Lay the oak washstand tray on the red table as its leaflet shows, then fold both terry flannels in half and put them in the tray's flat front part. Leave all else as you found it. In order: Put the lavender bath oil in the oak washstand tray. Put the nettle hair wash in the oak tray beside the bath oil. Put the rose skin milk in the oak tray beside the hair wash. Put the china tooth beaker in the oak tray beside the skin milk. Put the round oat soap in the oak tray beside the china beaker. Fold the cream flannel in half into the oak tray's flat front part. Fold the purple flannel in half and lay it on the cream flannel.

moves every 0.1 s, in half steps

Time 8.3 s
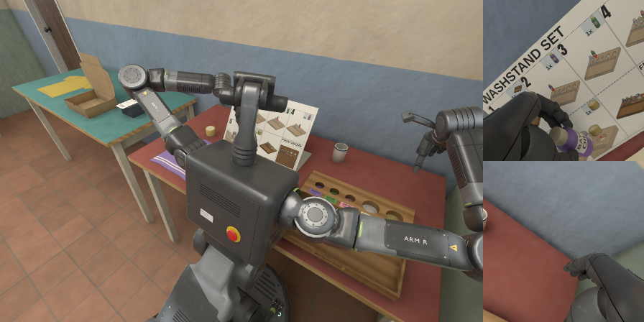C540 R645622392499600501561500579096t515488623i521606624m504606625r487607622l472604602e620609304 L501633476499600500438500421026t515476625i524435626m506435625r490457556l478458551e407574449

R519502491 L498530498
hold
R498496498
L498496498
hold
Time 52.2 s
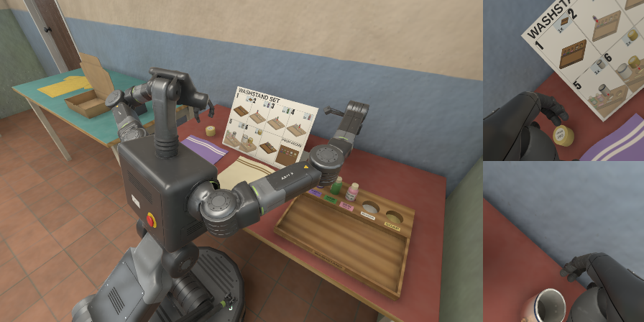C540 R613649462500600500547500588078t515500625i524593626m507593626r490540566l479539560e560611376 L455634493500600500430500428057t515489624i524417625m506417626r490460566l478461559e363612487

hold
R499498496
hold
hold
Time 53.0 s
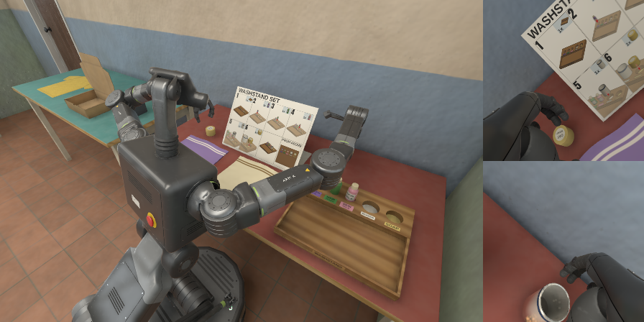C540 R613654461500600500547500588072t515503625i524592626m506589626r490540566l479539560e561614373 L455634493500600500430500428057t515489624i524417625m506417626r490460566l478461559e363612487

R499540496t500504500i500498500m500495500
R499530496t500504500i500498500m500495500
Rt500504500i500498500m500495500
R499504498t500504500i500498500m500495500
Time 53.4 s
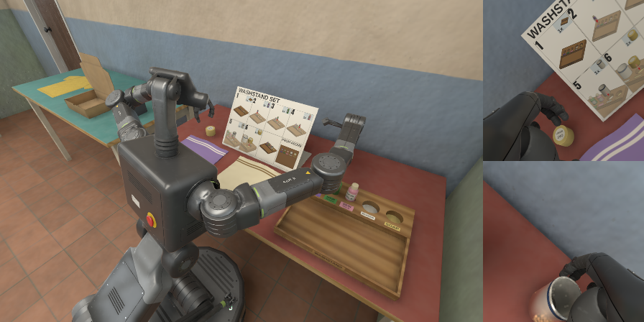C540 R613661461500600500547500588064t515507625i524590626m506583626r490540566l479539560e562617373 L455634493500600500430500428057t515489624i524417625m506417626r490460566l478461559e363612487

Rt500504500i500497500m500495500
Rt500504500m500494500
Rt500504500i500498500m500494500
Rt500504500i500497500m500499500
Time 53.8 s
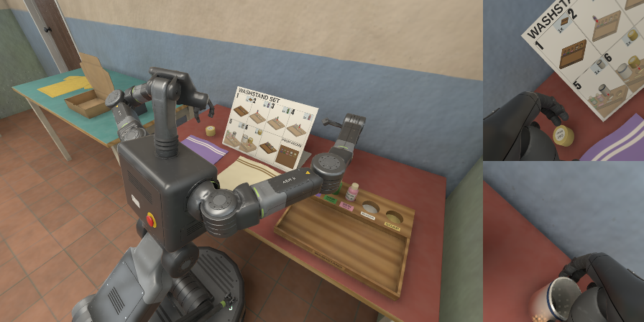C540 R613661461500600500547500588056t515511625i524587626m506578626r490540566l479539560e562617373 L455634493500600500430500428057t515489624i524417625m506417626r490460566l478461559e363612487

Rt500499500
Ri500497499m500501499
Ri500497499
Ri500496500
Ri500495500
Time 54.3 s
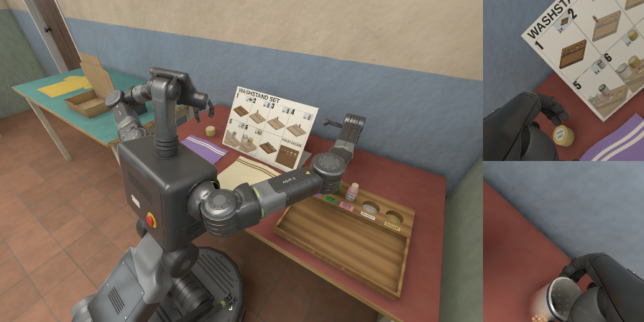C540 R613661461500600500547500588055t515511625i524582625m506579625r490540566l479539560e562617373 L455634493500600500430500428057t515489624i524417625m506417626r490460566l478461559e363612487

Ri500495500
Ri500495500
Rt500501500i500499500
Rt500509499i499497499m500496499r500500499l500500499
Rt501517498i499494499m500492498r500500497l500500497
Rt501521497i499491499m500491498l501500497
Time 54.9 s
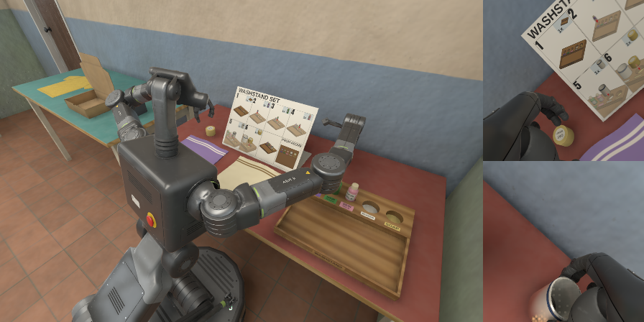C540 R613661461500600500547500588050t515513624i523578625m506577625r490540565l479539559e562617373 L455634493500600500430500428057t515489624i524417625m506417626r490460566l478461559e363612487

R498498499i499490499r500500497
Rt501521497i499488498m500490498r500500497l501501498
Rl501500498
Rr500500497l500500498
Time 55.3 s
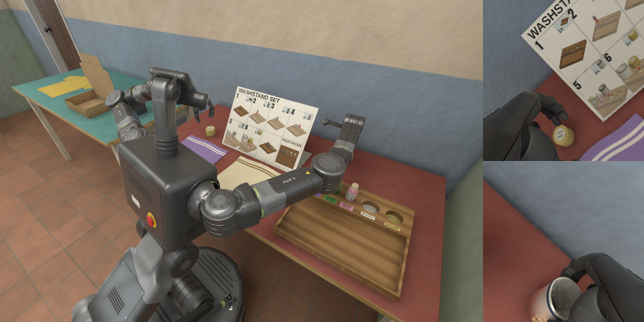C540 R613661461500600500547500588048t515513624i524577625m507576625r490540561l479540555e562617373 L455634493500600500430500428057t515489624i524417625m506417626r490460566l478461559e363612487

R499486496l500500498
R499466496i499489499r500501497l500500498
R500440494
R499418490t502521497r500501498l500501498
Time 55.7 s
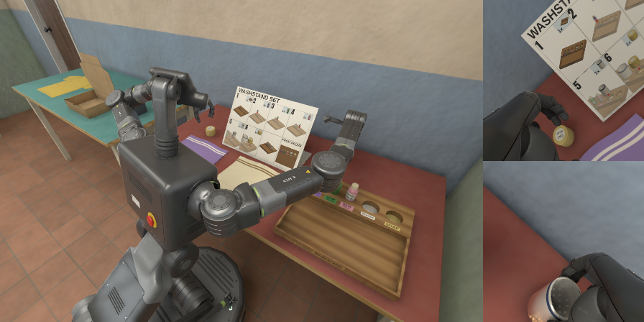C540 R613656461500600500547500588048t515513624i524577625m507576625r490541558l479540553e562614373 L455634493500600500430500428057t515489624i524417625m506417626r490460566l478461559e363612487

R499404475
R500402456
R504412432m499490498r500501499l500501499e513458444
R503428416e518466424
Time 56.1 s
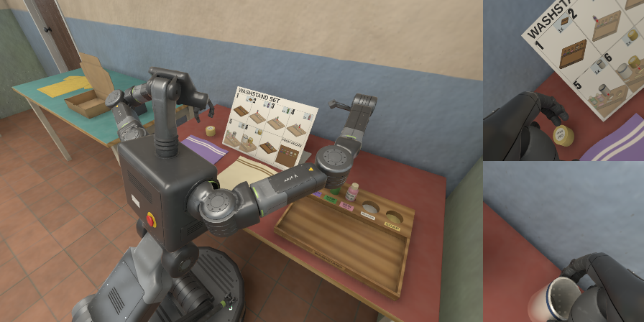C540 R614637453500600500547500588048t515513624i524577625m507576625r490541557l478541552e563606366 L455634493500600500430500428057t515489624i524417625m506417626r490460566l478461559e363612487

R503448401e519480407
R504466395r499501499e518496403
R504476391e513504401
R503488387e506506396
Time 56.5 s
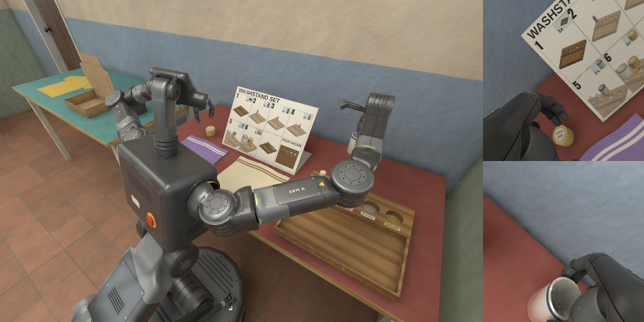C540 R615630432500600500548500588048t515513624i524577626m506576625r490543556l478542551e567604346 L455634493500600500430500428057t515489624i524417625m506417626r490460566l478461559e363612487

R503494387
R503496387
R504506389
R504508391
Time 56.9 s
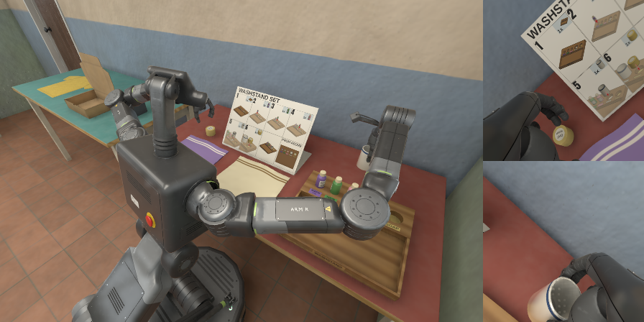C540 R615629409500600500548499588048t515513624i524577626m506576625r490543556l478542551e566606325 L455634493500600500430500428057t515489624i524417625m506417626r490460566l478461559e363611487

R505518393
R503528393
R502544406
R503560429
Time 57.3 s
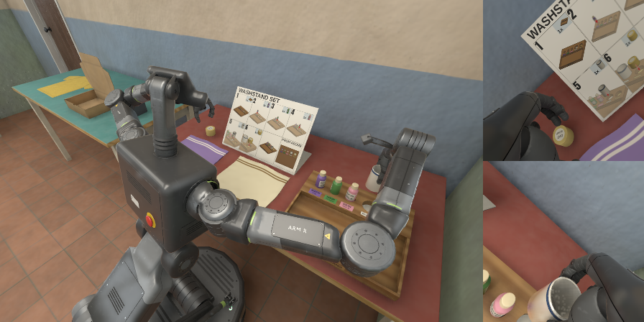C540 R617636388500600500548500588048t515513624i524577626m506576625r490543556l478542551e561612308 L455634493500600500430500428057t515489624i524417625m506417626r490460566l478461559e363611487

R500566456
R498560480
R498540494
R498518499
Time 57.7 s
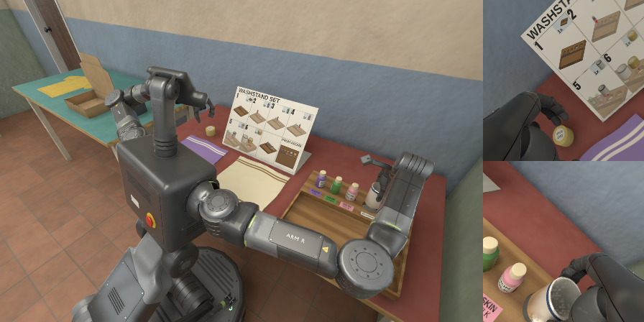C540 R617648382500600500547500588048t515513624i524577626m506576625r490543556l478542551e559616302 L455634493500600500430500428057t515489624i524417625m506417626r490460566l478461559e363611487

hold
hold
hold
hold
R499494502
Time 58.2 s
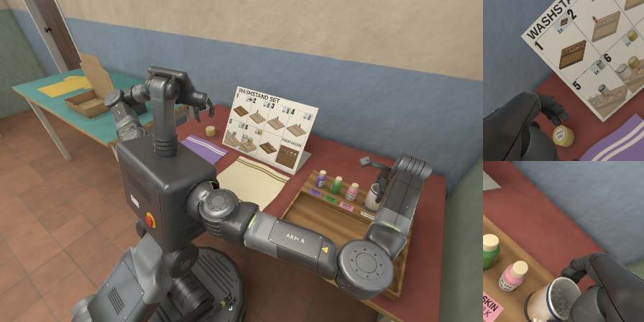C540 R617649382500600500547500588048t515513624i524577626m506576625r490543556l478542551e559616302 L455634493500600500430500428057t515489624i524417625m506417626r490460566l478461559e363611487

hold
hold
hold
R498508501
R500518500
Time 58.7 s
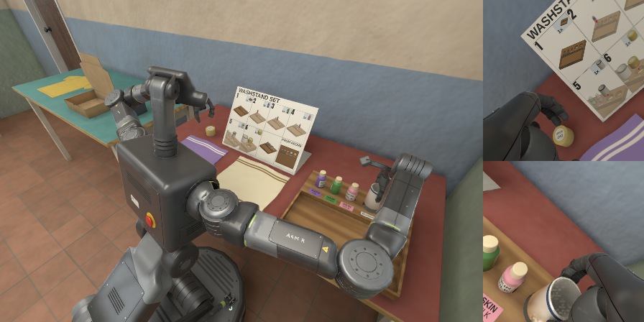C540 R617649383500600500547500588048t515513624i524577626m506576625r490543556l478542551e559616302 L455634493500600500430500428057t515489624i524417625m506417626r490460566l478461559e363611487

R500522500
R500518500
R498516501
R498516499
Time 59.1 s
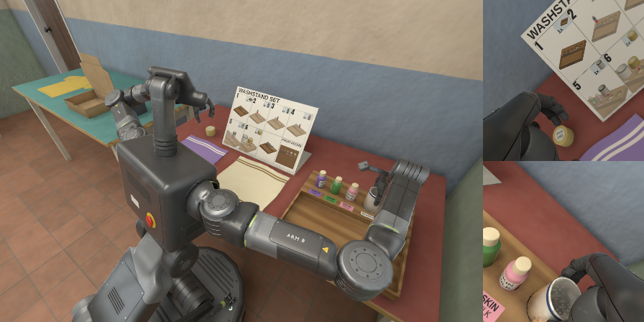C540 R617654383500600500547500588048t515513624i524577626m506576625r490543556l478542551e559617302 L455634493500600500430500428057t515489624i524417625m506417626r490460566l478461559e363611487

R498516499
R498518499
R498512501
R498506501
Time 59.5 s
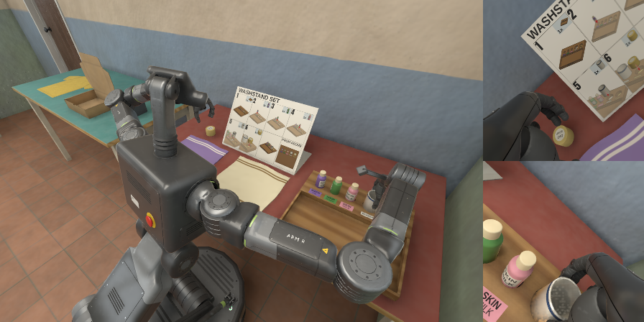C540 R617658383500600500547500588048t515513624i524577626m506576625r490543556l478542551e559618301 L455634493500600500430500428057t515489624i524417625m506417626r490460566l478461559e363611487

hold
hold
R498498499
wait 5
R498500499
hold
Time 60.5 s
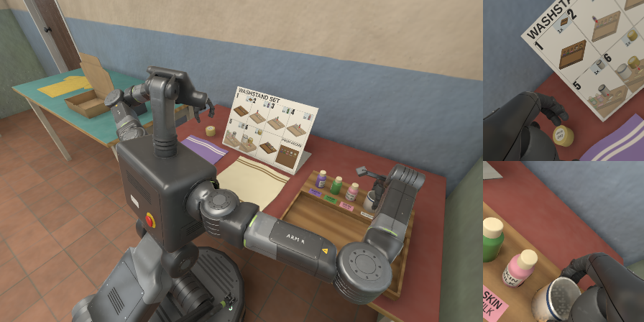C540 R617658383500600500547500588048t515513624i524577625m506576625r490543556l478542551e558618301 L455634493500600500430500428057t515489624i524417625m506417626r490460566l478461559e363611487

hold
R498498501
hold
Rt500511499i499494499m500495499
Rt500501500i500500501m500499500
Rt500499500i500501500m500501500
Rt500499500i500502500m500502500
R498500499t500499500i500502500m500502500
Rt500498500i500503500m500503500
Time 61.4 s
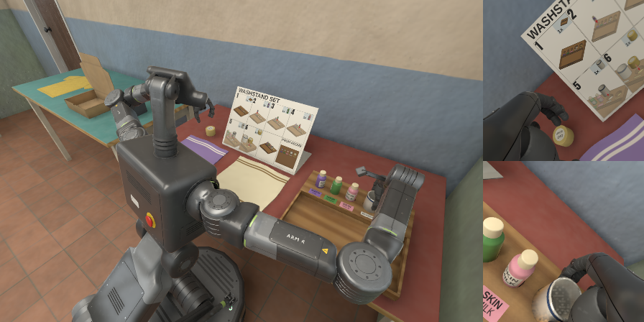C540 R617659383500600500547500588054t515510624i524579626m506578625r490543556l478542551e559618301 L455634493500600500430500428057t515489624i524417625m506417626r490460566l478461559e363611487

Rt500494500i500508500m500509500r500500503l500499503
Rt500496500r500499504
Rt500498500r500498507l501498506
Rt500501500
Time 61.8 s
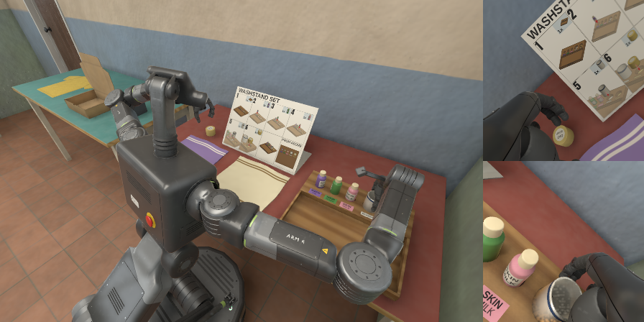C540 R617659383500600500547500588065t515506624i524587626m506586625r490541560l478540555e559618301 L455634493500600500430500428057t515489624i524417625m506417626r490460566l478461559e363611487

Rr500500503l500500503
Rr500500502l500500502
Rr500500502
hold
Rr500500502l501500501
R498494501t500497500i500503500m500504500
R498476499t500492500i500508500m500508500
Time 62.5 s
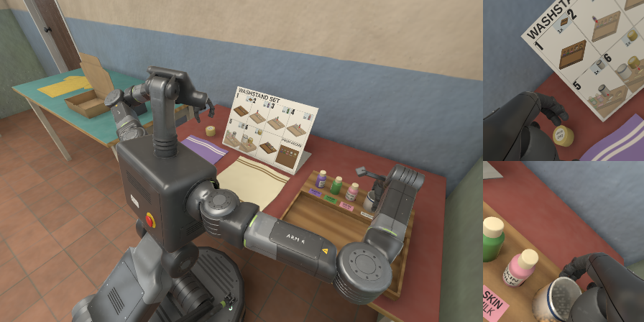C540 R617659383500600500547500588066t515507624i524588626m506587625r490541566l479539559e558618301 L455634493500600500430500428057t515489624i524417625m506417626r490460566l478461559e363611487

R498456499
R496432499
R488418501e504478505
R473408501
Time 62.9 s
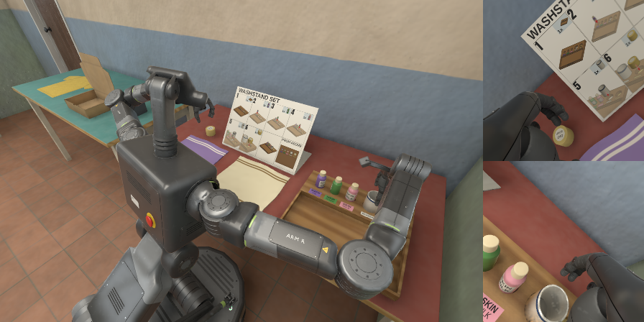C540 R616647383500600500547500588080t515499624i524595626m506594625r490541566l479539559e559616302 L455634493500600500430500428057t515489624i524417625m506417626r490460566l478461559e363612487

R457408502
R433428506
R415454508
R402480507
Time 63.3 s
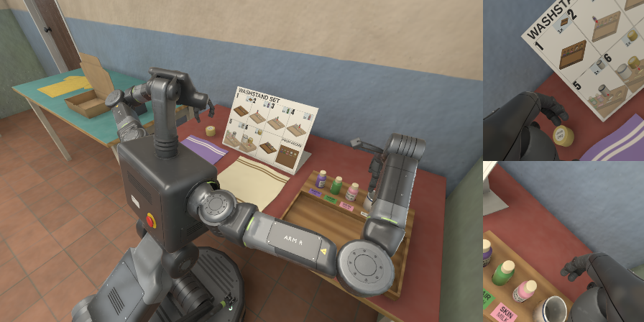C540 R604633384500600500547500588080t515499624i524595626m506594625r490541566l479539559e558613300 L455634493500600500430500428057t515489624i524417625m506417626r490460566l478461559e364612487

R404496506
R421516506
R445526505
R470520502
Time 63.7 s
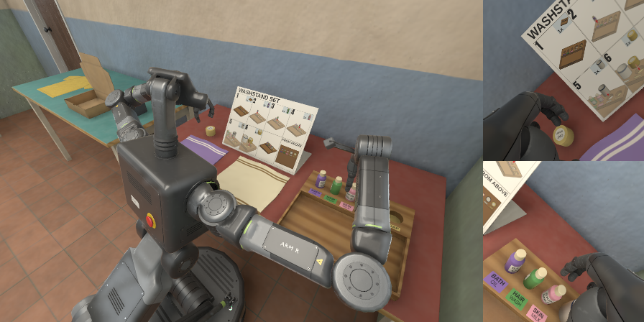C540 R588635385500600500548500588081t515499624i524595626m506594625r490541566l479539559e555615295 L455634493500600500430500428057t515489624i524417625m506417626r490460566l478461559e364612487

R490508501
hold
hold
hold
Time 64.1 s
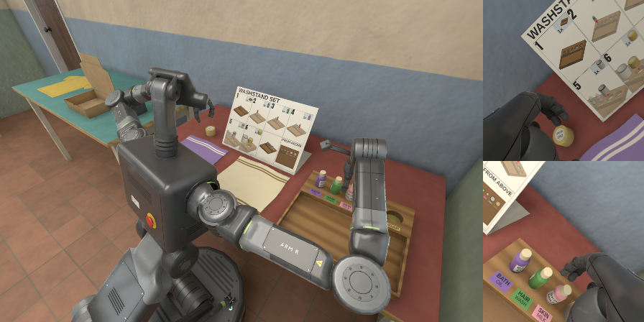C540 R587636386500600500547500588081t515499624i524595626m506594625r490541566l479539559e554615294 L455634493500600500430500428057t515489624i524417625m506417626r490460566l478461559e364612487

B499502503
B495509511
B489519524
B482529537
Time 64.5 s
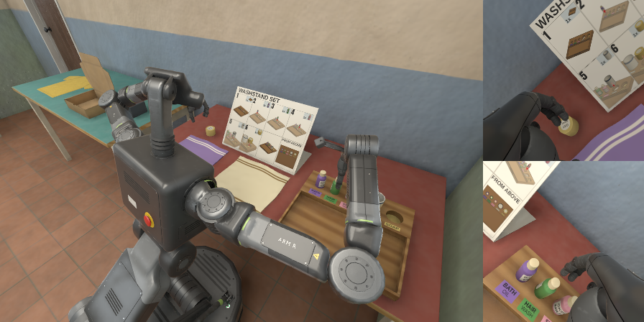C540 R582637394499600500543500590081t515499624i524595626m506594625r490541566l479539559e553615299 L444634495499600500434500425057t515489624i524417625m506417626r490460566l478461559e356612486

B476538549
B471545558
R496496499 B467550565
B465553569
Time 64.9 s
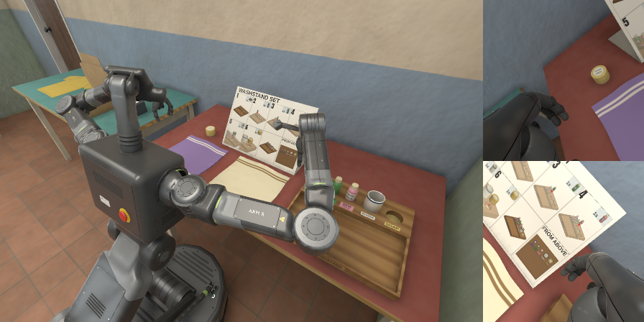C540 R550636423500600500527500596081t515499624i524595626m506594625r490541566l479539559e541615323 L398634499500600500448500415057t515489624i524417625m506417626r490460566l478461559e316612475

B463556573
B462557574
B463555573
B465553569
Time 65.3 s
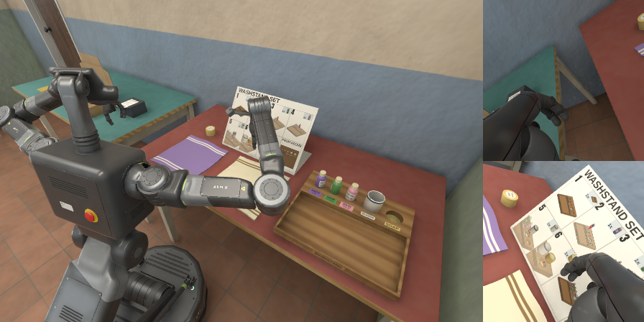C540 R507636450500600500506500600081t515499624i524595626m506594625r490541566l479539559e520615351 L342634492500600500467500406057t515489624i524417625m506417626r490460566l478461559e268612451

B469547562
B473541554
B480533543
B485525531
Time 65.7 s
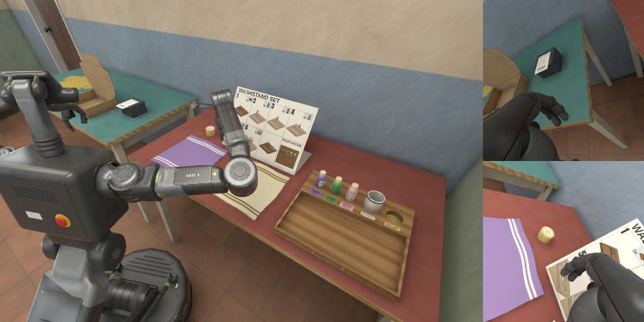C540 R475636463500600500491500600081t515499624i524595626m506594625r490541566l479539559e500615368 L305634480500600500482500402057t515489624i524417625m506417626r490460566l478461559e235612427

B491515519
hold
hold
hold
